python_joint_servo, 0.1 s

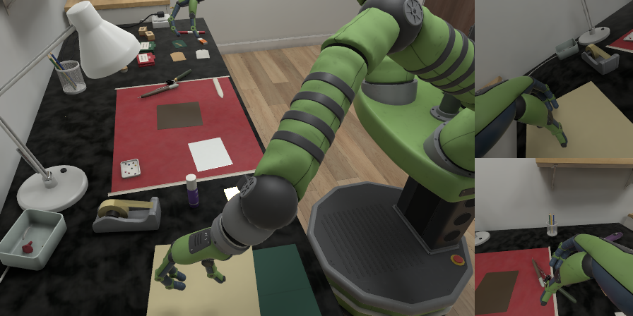R joints 68 32 52 88 -19 28 7, 679 -525 192, 19 46 -87, 93 -37 0, 56, tips 15 5 146, 23 76 144, 6 76 144. L joints -22 61 -69 80 85 48 -75, 776 377 81, 0 -6 -100, -99 13 0, 55, tips 15 -6 146, 23 -76 144, 6 -76 144. Torso joints 376. Camera 788 730 661, -17 -74 -65, -97 23 0
right.servo_j([1.183, 0.556, 0.909, 1.530, -0.334, 0.482, 0.119])
right.gripper.move(0.056)
right.move_thumb(0.015, 0.005, 0.146)
right.move_index(0.023, 0.076, 0.144)
right.move_middle(0.006, 0.076, 0.144)
left.servo_j([-0.387, 1.064, -1.205, 1.396, 1.476, 0.833, -1.312])
left.gripper.move(0.055)
left.move_thumb(0.015, -0.006, 0.146)
left.move_index(0.023, -0.076, 0.144)
left.move_middle(0.006, -0.076, 0.144)
torso.move(0.376)

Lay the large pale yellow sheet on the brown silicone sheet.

right.move_middle(0.006, 0.077, 0.144)
left.servo_j([-0.370, 1.077, -1.200, 1.381, 1.475, 0.821, -1.354])
left.move_thumb(0.014, -0.004, 0.145)
left.move_middle(0.006, -0.077, 0.144)
